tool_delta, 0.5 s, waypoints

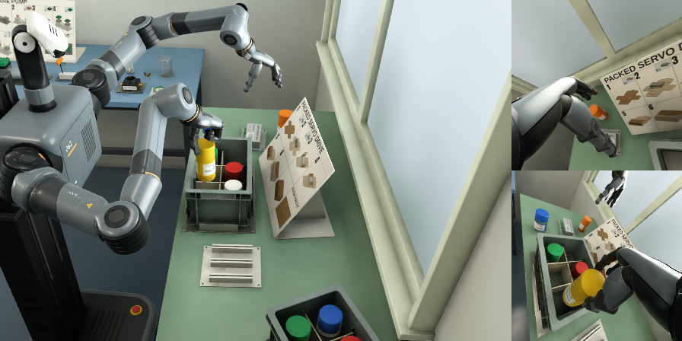R -108 763 1099, 0 100 0, 73 0 68, 33, tips 16 13 124, 27 80 125, 6 45 63, -14 43 56. L 56 720 1401, 0 100 1, -90 0 -43, 96, tips 17 13 122, 29 -106 123, 6 -107 125, -18 -107 121. Base. Camera 1894, 3 61 79, 100 -4 0

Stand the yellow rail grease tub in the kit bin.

R503497592500501500485t505526495i497473494m500500500r500500500 L500500500 B500500500
